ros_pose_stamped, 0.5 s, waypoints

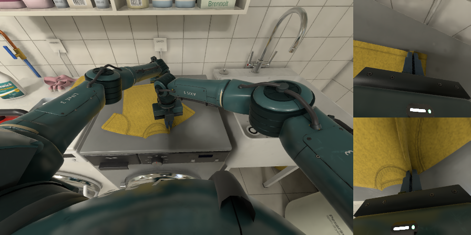R 448 171 14, 1 1 -100, 52 -86 0, 4. L 745 338 18, 55 33 -76, 51 -86 0, 3. Base. Head 18 47. Camera 104 24 467, 65 21 -73, 31 -95 0
right_pose: {position: {x: 0.4484, y: 0.1707, z: 0.0144}, orientation: {x: -0.963, y: -0.268, z: -0.008, w: 0.001}}
right_gripper: {position: 0.0039}
left_pose: {position: {x: 0.7454, y: 0.3382, z: 0.0176}, orientation: {x: -0.906, y: -0.247, z: -0.331, w: 0.092}}
left_gripper: {position: 0.0032}
base: {forward: 0.0000, left: 0.0000, turn_left: 0.000}
head: {pan: 0.310, tilt: 0.826}

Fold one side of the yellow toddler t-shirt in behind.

right_pose: {position: {x: 0.4453, y: 0.1697, z: 0.0222}, orientation: {x: -0.962, y: -0.272, z: -0.002, w: 0.000}}
right_gripper: {position: 0.0000}
left_pose: {position: {x: 0.7396, y: 0.3417, z: 0.0238}, orientation: {x: -0.907, y: -0.251, z: -0.326, w: 0.094}}
left_gripper: {position: 0.0000}
base: {forward: 0.0001, left: 0.0000, turn_left: 0.000}
